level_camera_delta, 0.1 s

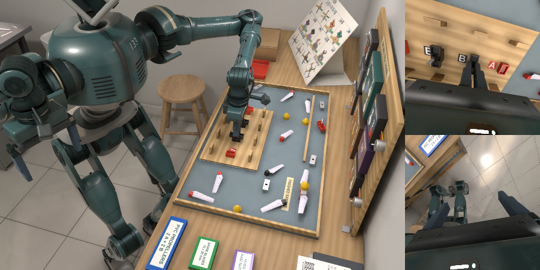R -342 530 554, 0 100 0, -66 0 -75, 110. L 93 760 909, 0 100 1, -30 1 -95, 7. Base. Camera 1589, -2 65 76, 100 3 0

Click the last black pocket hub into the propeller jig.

R500500500 L500498500500500500515 B500500500
